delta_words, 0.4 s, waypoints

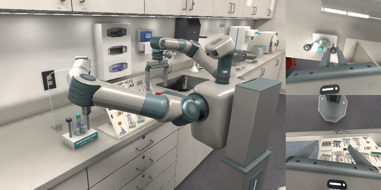R 86 379 1219, 0 100 0, -79 0 -61, 128. L -298 462 1029, 0 100 0, 43 0 90, 26. Base. Camera 615, 0 34 94, 100 0 0

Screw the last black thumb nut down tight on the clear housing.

R right 0 tipaway 0 L left 1 open 11 B500500500
